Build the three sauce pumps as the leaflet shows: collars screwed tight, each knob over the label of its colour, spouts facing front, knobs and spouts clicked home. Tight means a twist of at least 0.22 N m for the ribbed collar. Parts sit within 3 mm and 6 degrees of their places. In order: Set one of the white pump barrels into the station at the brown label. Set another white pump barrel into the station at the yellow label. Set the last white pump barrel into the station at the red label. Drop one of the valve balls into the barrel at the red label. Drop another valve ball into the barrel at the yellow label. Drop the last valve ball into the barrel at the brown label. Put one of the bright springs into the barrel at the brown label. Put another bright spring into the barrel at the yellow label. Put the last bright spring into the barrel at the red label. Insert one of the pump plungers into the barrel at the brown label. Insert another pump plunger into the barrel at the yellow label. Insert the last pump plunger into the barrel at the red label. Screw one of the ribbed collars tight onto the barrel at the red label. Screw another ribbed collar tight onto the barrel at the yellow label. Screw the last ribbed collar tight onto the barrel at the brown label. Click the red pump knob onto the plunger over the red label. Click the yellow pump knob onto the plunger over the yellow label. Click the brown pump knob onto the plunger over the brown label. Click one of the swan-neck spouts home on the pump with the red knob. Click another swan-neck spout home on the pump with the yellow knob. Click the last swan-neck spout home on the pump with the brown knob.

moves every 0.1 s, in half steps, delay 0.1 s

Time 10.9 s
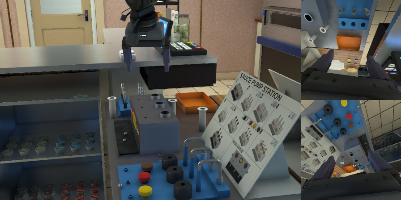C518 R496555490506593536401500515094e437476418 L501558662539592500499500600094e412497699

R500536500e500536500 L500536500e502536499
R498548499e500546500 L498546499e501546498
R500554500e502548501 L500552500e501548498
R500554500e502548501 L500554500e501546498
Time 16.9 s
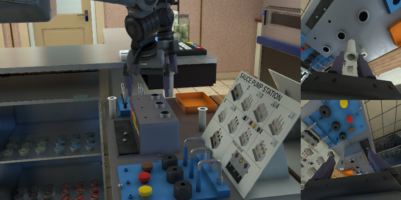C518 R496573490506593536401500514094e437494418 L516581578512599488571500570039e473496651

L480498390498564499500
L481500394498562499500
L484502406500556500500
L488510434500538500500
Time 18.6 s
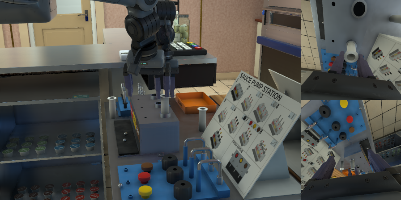C518 R496573490506593536401500515094e437494418 L510596547503599483599499515039e477502620

L500548500
L500530500
L499514502
hold
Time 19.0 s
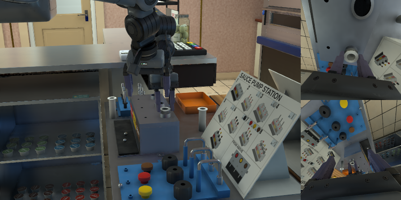C518 R496573490506593536401500515094e437494418 L510607547503599483599499515039e475508617

hold
hold
L500500500
L500500500500500500516
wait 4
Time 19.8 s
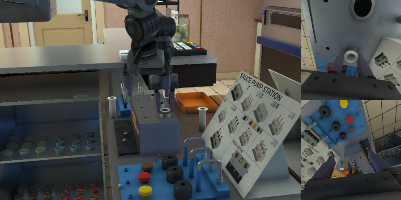C518 R496573490506593536401500514094e437494418 L510608547504599483599499515039e475508617

hold
hold
hold
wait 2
L507482504
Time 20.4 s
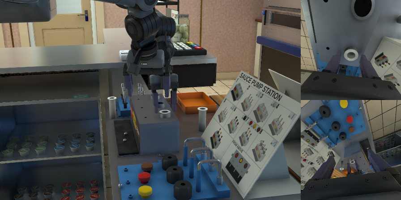C518 R496573490506593536401500515094e437494418 L510607547504599483599499515055e475508617

L515468513500498500500
L542472535496480499500
L564490558490462499500
L577508571488452497500
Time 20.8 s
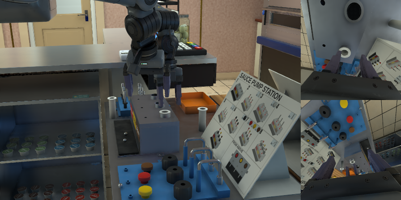C518 R496573490506593536401500515094e437494418 L516602552506598482597499525055e476506621

L581522572490450497500
L582530570491452495500
L581532572492454493500e491522522
L579532571492456493500e492520512
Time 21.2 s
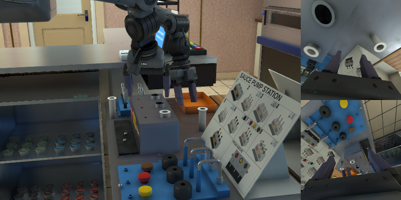C518 R496573490506593536401500515094e437494418 L534607568516596478581500559055e474510630

L574530566492460493500e491524502
L558524550493468494500e493520496
L540516535497478495500
L520508518499488498500
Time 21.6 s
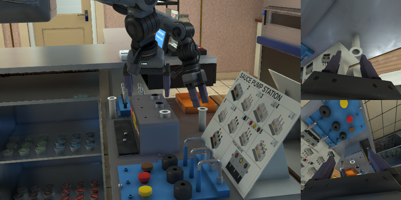C518 R496573490506593536401500515094e437494418 L548613581526594479562500578055e473515631

hold
hold
hold
L502512499
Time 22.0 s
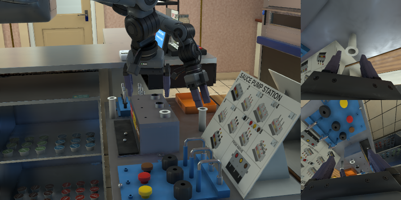C518 R496573490506593536401500514094e437494418 L550614583527594479559500580055e473516630

L504522499
L501524496
L501520498501500498500
L502512501
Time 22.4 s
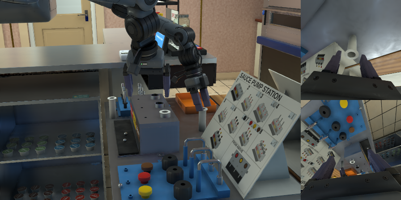C518 R496573490506593536401500515094e437494418 L550618582527594479560500580055e472518627

hold
hold
L498500499500500500480
hold
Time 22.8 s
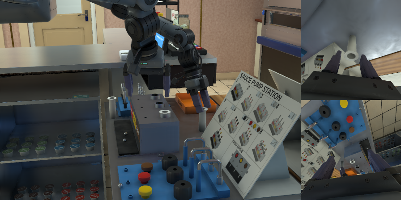C518 R496573490506593536401500514094e437494418 L551619582528594480560500580055e472519626

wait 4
L500500500500500500494
hold
hold
L498482499
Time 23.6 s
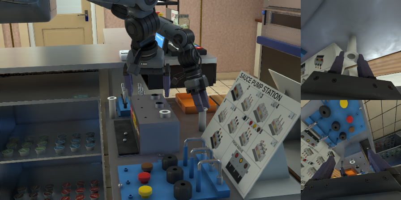C518 R496573490506593536401500515094e437494418 L550619582528594480559500580039e472519626

L492464498500502500500
L482452499500510500500
L466448494499520502500
L449440489499528502500
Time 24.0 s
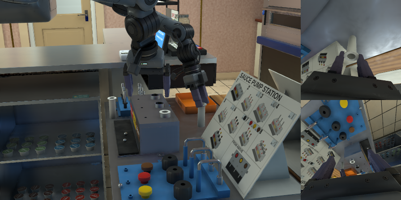C518 R496573490506593536401500514094e437494418 L548612582528594479562499578039e472515633

L437430486500532500500e499454566
L431424486500536500500e496448563
L429424485499538502500
L432426484499536502500
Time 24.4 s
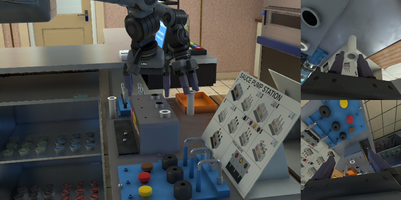C518 R496573490506593536401500514094e437494418 L535598579522594474578499562039e472506647

L433432487499534502500
L435448487499534502500
L435464487499534502500
L434480485499536502500e495480515
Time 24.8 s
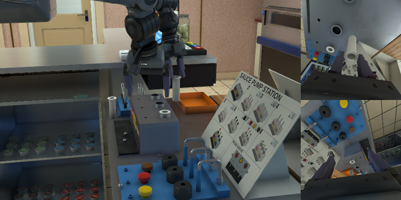C518 R496573490506593536401500514094e437494418 L521583576514594469592499540039e470498656

L437496488500534500500
L453510490500524500500
L472520496499512502500
L488514499499506502500
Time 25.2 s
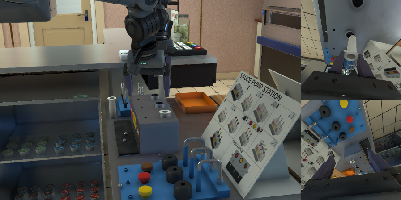C518 R496573490506593536401500514094e437494418 L508582574506594466599499517039e469496659

L498504499
hold
hold
L499510502
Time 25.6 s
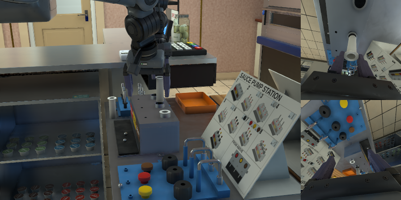C518 R496573490506593536401500514094e437494418 L506584573505594466599500514039e469497659

L498518501
L498524501
L500530500
L500546500
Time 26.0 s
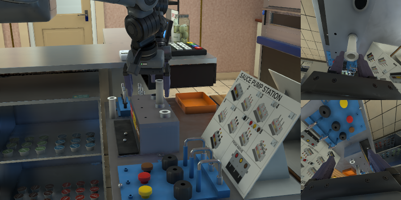C518 R496573490506593536401500514094e437494418 L506588574505594466599500515039e469499659

L500562500
L500568500e500532485
L500564500
L500548500
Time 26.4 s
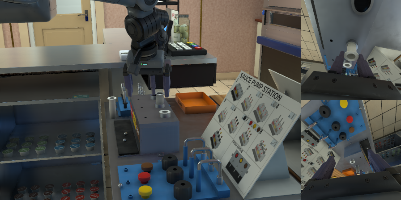C518 R496573490506593536401500514094e437494418 L506601574504594466599500514039e468506656

L500532500
L500516500
hold
hold
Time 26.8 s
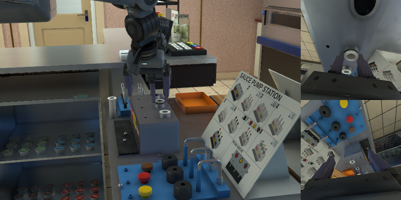C518 R496573490506593536401500514094e437494418 L506607574505594466599500514039e468510655

hold
L500500500500500500516
hold
hold
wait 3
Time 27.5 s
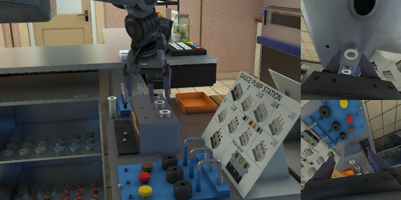C518 R496573490506593536401500515094e437494418 L506607574505594466599500514055e468510655

hold
hold
L496484505
L488468511502502499500
L476474524504508499500
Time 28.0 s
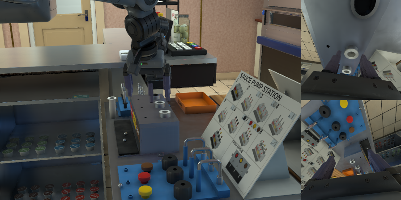C518 R496573490506593536401500515094e437494418 L506606574505594466599500514055e468509655

L460490536508518502500
L442500554512526501500
L430506567515530500500e484476539
L424510574515532500500e482474541
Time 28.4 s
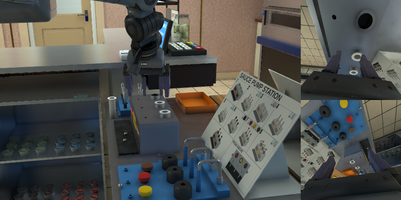C518 R496573490506593536401500514094e437494418 L497602582501596471600500502055e466505662

L422510575515534500500
L424508574515534498500
L424508574513534498500
L427508572514532496500
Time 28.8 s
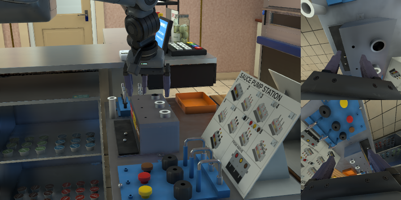C518 R496573490506593536401500515094e437494418 L481604598496598483597500477055e461500671

L432510568514530496500
L444512555512530495500e481492522
L453516547512528495500e487494515
L452524549509522497500e479502523
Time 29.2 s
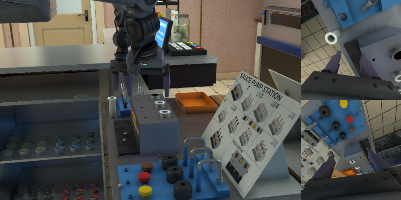C518 R495573490506593536401500514094e437494418 L466607613497600493589499455055e455498679

L449534552507516496500e461522532
L456534543505512497500e455534533
L471528527505510497500e468528524
L488516513
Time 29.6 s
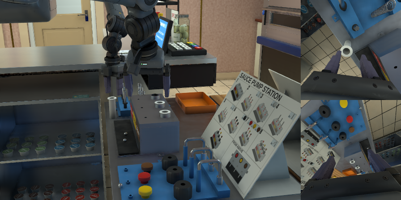C518 R495573490505593536401500514094e437494418 L456613623499600499582500443055e447502685

hold
hold
hold
L500508500
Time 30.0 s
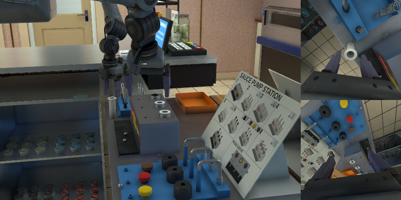C518 R496573490506593536401500515094e437494418 L454615625500600500581500441055e445504686

L499518502
L499522502
L500518500
hold
